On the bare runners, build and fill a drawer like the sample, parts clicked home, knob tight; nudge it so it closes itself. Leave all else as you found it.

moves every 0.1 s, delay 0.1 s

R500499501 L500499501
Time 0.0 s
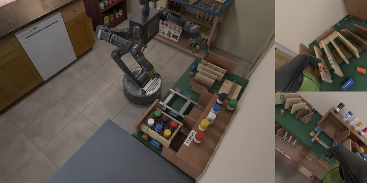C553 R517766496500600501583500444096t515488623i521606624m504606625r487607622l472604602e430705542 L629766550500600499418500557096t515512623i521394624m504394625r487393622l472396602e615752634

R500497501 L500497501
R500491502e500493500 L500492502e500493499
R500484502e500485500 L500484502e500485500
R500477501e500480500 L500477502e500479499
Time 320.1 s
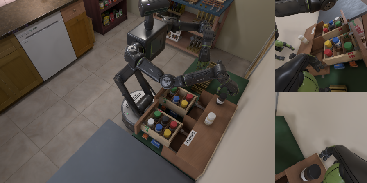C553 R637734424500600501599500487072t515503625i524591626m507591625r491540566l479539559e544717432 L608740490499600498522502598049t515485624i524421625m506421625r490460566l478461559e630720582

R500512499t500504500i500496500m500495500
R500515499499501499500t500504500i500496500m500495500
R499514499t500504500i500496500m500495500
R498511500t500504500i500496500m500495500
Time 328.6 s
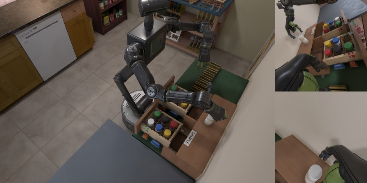C553 R608735385510596525593500462072t515503625i524590625m506591626r490540566l478539559e523720416 L608740489499600498522502598049t515485624i524421625m506421625r490460566l478461559e630720582

R500502503t500504500i500495500m500495500
R500506503499501500500
R500510503t500504500i500495500m500495500
R500513503t500504500i500495500m500495500
R500512503t500504500i500495500m500495500
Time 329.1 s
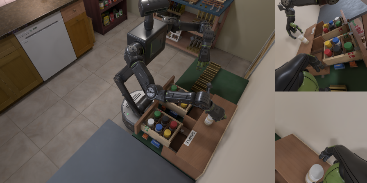C553 R609739385510597524592500461063t515507625i524585625m506586626r490540566l478539559e522724416 L608740489499600498522502598049t515485624i524421625m506421625r490460566l478461559e630720582

R500509502t500504500i500495500m500495500
R499504501t500504500i500495500m500495500
Rt500504500i500495500m500494500
Rt500504500i500495500m500494500
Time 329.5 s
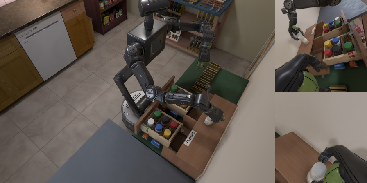C553 R609742386510597524592500461052t515512625i524579625m506579626r490540566l478539559e521725416 L608740489499600498522502598049t515485624i524421625m506421625r490460566l478461559e630720582

Rt500504500i500495500m500494500
Rt500504500i500495500m500494500
Rt500504500i500495500m500494500
Rt500505500i500495500m500494500
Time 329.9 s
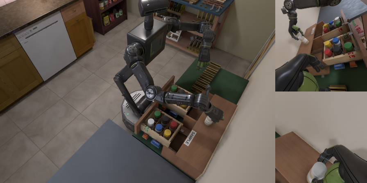C553 R609742386510597524592500461041t515516625i524572625m506572626r490540566l478539559e521725416 L608740489499600498522502598049t515485624i524421625m506421625r490460566l478461559e630720582

Rt499500500i500495500m500499499
Ri500495500
Rt500505499i500499500m500496499
Rt501515498i499496499m500492498r500500498l500500499
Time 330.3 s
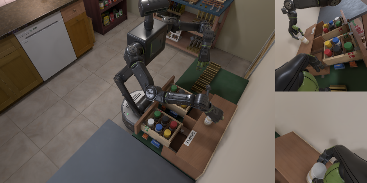C553 R609742386510597524592500461038t515516625i524568626m506570625r490540566l478539559e521725416 L608740489499600498522502598049t515485624i524421625m506421625r490460566l478461559e630720582

Rt502518497i499495498m500491498r500500497l501500497
Ri499494498
R499498501t501517497i499493498m499491497r500500497
R499492501r500500497l501501498
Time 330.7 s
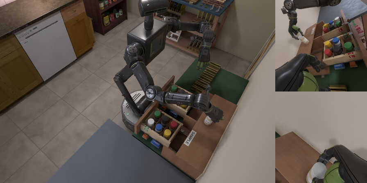C553 R609742386510597524592500461035t516518624i524569625m507569625r490540563l479539557e521725416 L608740489499600498522502598049t515485624i524421625m506421625r490460566l478461559e630720582

R497485503t501517497m500490497l501500498
R489484514500496499500i499492498m500490497r500500497l500500498
R479489525500491499500t501518496l500500498
R471497533500488500500t501520496i499491498m500489497r500501497l500500498
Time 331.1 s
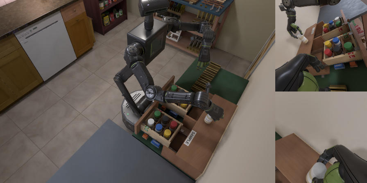C553 R606738389509597524594500465035t516518625i524568625m506569625r490540560l479539554e518727415 L608740489499600498522502598049t515485624i524421625m506421625r490460566l478461559e630720582

R468501537500487500500t501522495m500488496l500501498e472518494
R467504539501486500500i499490498
R466505540501485500500r499501499l500501499
R467505541501485500500l500501499
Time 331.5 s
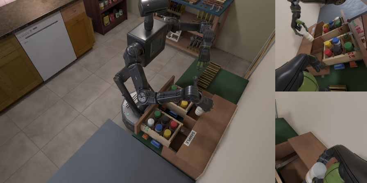C553 R593739405505597525599499484035t516518624i524568625m507569626r490541557l479540552e505735413 L608740489499600498522502598049t515485624i524421625m506421625r490460566l478461559e630721582

R467505541501485500500
R467504540501486500500r500501499l500501499
R466504540500486500500
R467505540500485501500
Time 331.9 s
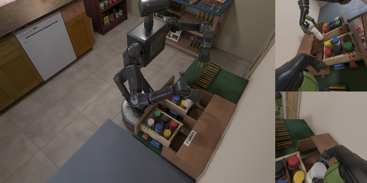C553 R579741422500597526600499505035t516518624i524568625m507569626r490542556l478542551e494741413 L608740489499600498522502598049t515485624i524421625m506421625r490460566l478461559e630721582

R467505541501485501500
R467505541501486500500
R467505540501486500500
R470508536501487500500
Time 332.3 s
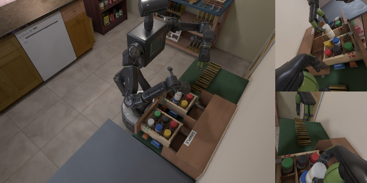C553 R564744439494597525597499525035t516518624i524568625m507569626r490542556l478542551e485745415 L608740489499600498522502598049t515485624i524421625m506421625r490460566l478461559e630721582

R475511531501489500500
R485514519501493500500
R494515507
R499509501
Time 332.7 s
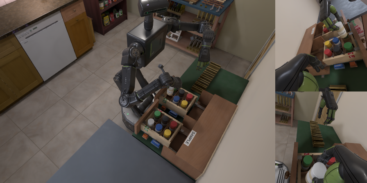C553 R556749449491597524593499538035t516518624i524568625m507569626r490542556l478542551e479748417 L608740489499600498522502598049t515485624i524421625m506421625r490460566l478461559e630721582

hold
R500499501
hold
R499500502499500500500
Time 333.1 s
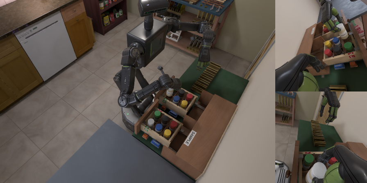C553 R556751449491596525593499538035t516518624i524568625m507569626r490542556l478542551e478748417 L608740489499600498522502598049t515485624i524421625m506421625r490460566l478461559e630721582

R498505503498499500500
R497511503497499500500
R497519503
R498524502498500500500
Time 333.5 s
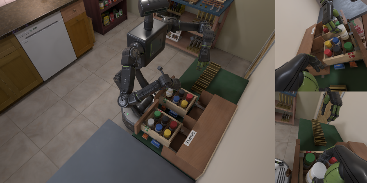C553 R555755449491597522592500539035t516518624i524568625m507569626r490542556l478542551e476750418 L608740489499600498522502598049t515485624i524421625m506421625r490460566l478461559e630721582

R499528501
R500528501
R499525501
R499520501
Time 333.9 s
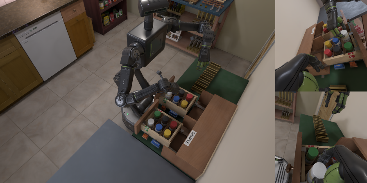C553 R555767450490597521592501539035t516518624i524568625m507569626r490542556l478542551e471753422 L608740489499600498522502598049t515485624i524421625m506421625r490460566l478461559e630721582

R499513501
R500508501
R500504501
hold
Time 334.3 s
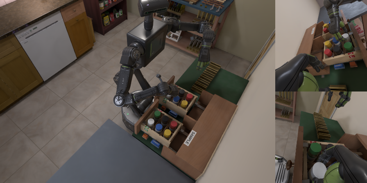C553 R555772450491597521592501539035t516518624i524568625m507569626r490542556l478542551e470755423 L608740489499600498522502598049t515485624i524421625m506421625r490460566l478461559e630721582

hold
R499500500t501511498i499495499m499494498
Rt500501500i500500501m500499500 L498500500
R499499501t500498500i500502500m500502500 L492501499500499500500
R499497501t500496500i500504500m500504500 L482503497500498500500
R499492501t500491500i500514499m500514500r500499502l500499501 L469507494500496500500
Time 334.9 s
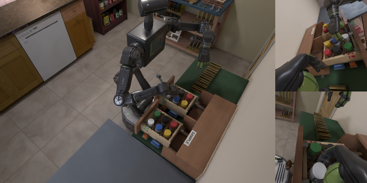C553 R555772450491597521592501539039t516516625i524569626m507570626r490542556l478542551e470755423 L606741489499600498521502598049t515485624i524421625m506421625r490460566l478461559e630721580

R498485500t500489499i500516499m500516499r500497503l500500503 L458511492500494500500
R495477494499503500500t499494500i500511500m500511500r500499506l500499504 L451513490500493500500
R492472487497506499500t499500500l501497504e496488493 L448513489500493500500
R486476477496510499500r500500504l501498505e484485495 L447513489500493500500
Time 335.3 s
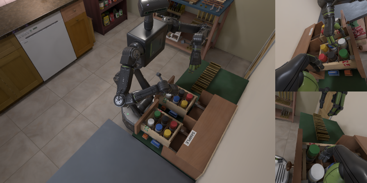C553 R554765448491598520593501536063t515506624i524584625m507585625r490540560l478541554e470751420 L588746485499600498512502599049t515485624i524421625m506421625r490460566l478461559e630724568

R481481469494513499500i499500500r500500502 L447513489500493500500
R478484465493515500500t500501500r500500502 L446513489500493500500
R478485464493516499500r500500502l500500502 L446513490500493500500
R478485464493516499500r500500502 L447514490500493500500
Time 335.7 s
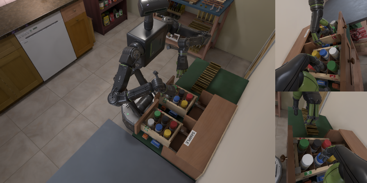C553 R546757434496599512599502517060t515509624i524584626m507585626r490540564l479539558e456741420 L565752479500600499502501600049t515485624i524421625m506421625r490460566l478461559e624727545

R479485466493515500500r500500502e474483505 L448514490500493500500
R481486469494514500500e481491506 L448514490500493501500
R483488472494512500500 L450514491500493501500e462500451
R487491479495509500500 L457519493500494500500e468495461
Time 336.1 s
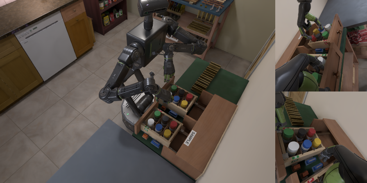C553 R538752418499600504600502495060t515509624i523584626m507585626r490540566l478539560e447736422 L542759474499600500492500600049t515485624i524421625m506421625r490460566l478461559e610730522

R491493487497506500500 L468524495499496500500e473502475
R496496495499503500500 L484524498500498500500e484516492
L496519501500499500500
L500511502
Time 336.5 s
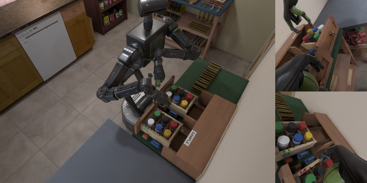C553 R535750413499600500599501487060t515509624i523584626m507585626r490540566l478539560e446736423 L531768472500600500486500599049t515485624i524421625m506421625r490460566l478461559e602734516

hold
hold
hold
hold
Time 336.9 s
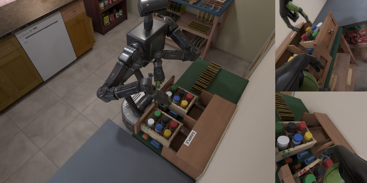C553 R535750413499600500599501488060t515509624i523584626m507585626r490540566l478539560e446736423 L531770472500600499486501599049t515485624i524421625m506421625r490460566l478461559e602734516

hold
R502498502 L501498501
hold
hold
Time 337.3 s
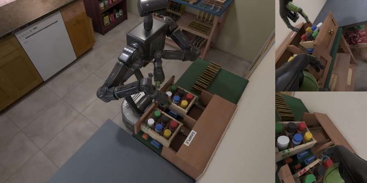C553 R535750413499600500599501488060t515509624i523584626m507585626r490540566l478539560e446736422 L531770472500600499486501599049t515485624i524421625m506421625r490460566l478461559e602734516

hold
L503500499
R500499502 L507500496
L510500494
L512500493
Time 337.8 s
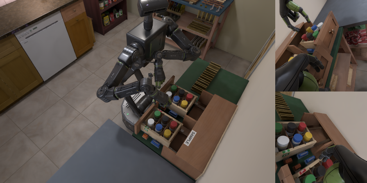C553 R535750413499600500599501488060t515509624i523584626m507585626r490540566l478539560e446736423 L533770470500600499486501599049t515485624i524421625m506421625r490460566l478461559e604734518

L515500491
L521501486
L528502481m499495501
L532502478m499494501
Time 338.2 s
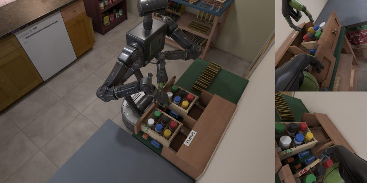C553 R535749414499600500599501488060t515509624i523584626m507585626r490540566l478539560e446736423 L539770466500600499487501599047t515485624i524421625m507425625r490460566l478461559e608733522

L532500477
L532500478m499496501e511492509
L530500479m499496501
L530500479m499497501
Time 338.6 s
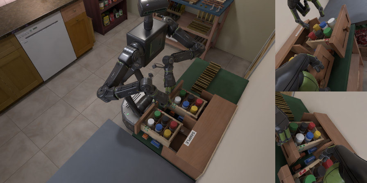C553 R535750413499600500599501488060t515509624i523584626m507585626r490540566l478539560e446736422 L553771456500600499487501599049t515485624i524421625m507421625r490460566l478461559e613730526

L530499478
L530500478
L528500480m499499500
L525500483
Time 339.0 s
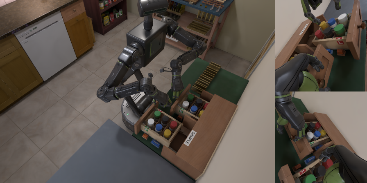C553 R535750413499600500599501488060t515509624i523584626m507585626r490540566l478539560e446736422 L565771446500600499487501599049t515485624i524421625m506420626r490460566l478461559e615729528

L518499488
L512499493
L500499501m500501500e500495498
L490498508e500497499
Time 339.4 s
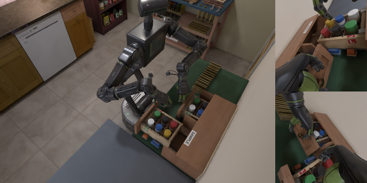C553 R535750413499600500599501488060t515509624i523584626m507585626r490540566l478539560e446736422 L572771441499600499486501599050t515485624i524421625m505420626r490460566l478461559e616728528

L484495513
L483493514m501501499
L484489513
L486486512
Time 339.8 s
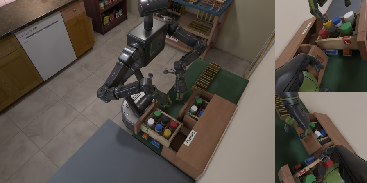C553 R535750413499600500599501488060t515509624i523584626m507585626r490540566l478539560e446736423 L566769446500600499486501599049t515485624i524421625m506421625r490460566l478461559e615727528

L486484512
L486484511
L487483511
L488483511
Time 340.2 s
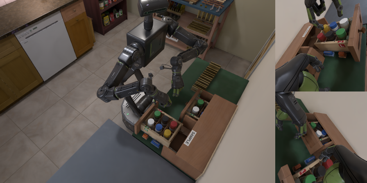C553 R535750413499600500599501488060t515509624i523584626m507585626r490540566l478539560e446736423 L560763450500600499486501599049t515485624i524421625m507422625r490460566l478461559e615725526

L489485510
L490488509
L494492505
hold
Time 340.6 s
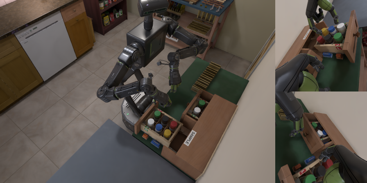C553 R535750413499600500599501488060t515509624i523584626m507585626r490540566l478539560e446736423 L556757454500600499486501599049t515485624i524421625m507422625r490460566l478461559e614722524

hold
hold
L500499502
hold
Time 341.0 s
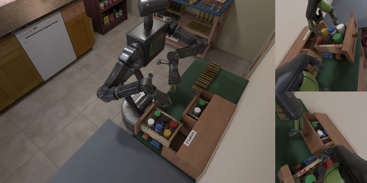C553 R535750413499600500599501488060t515509624i523584626m507585626r490540566l478539560e446736423 L555757454500600499486501599049t515485624i524421625m507422625r490460566l478461559e614722524

hold
hold
hold
hold
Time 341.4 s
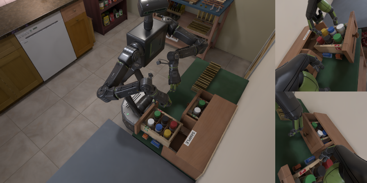C553 R535750413499600500599501488060t515509624i523584626m507585626r490540566l478539560e446736423 L555757454500600499486501599049t515485624i524421625m507422625r490460566l478461559e614722524

done
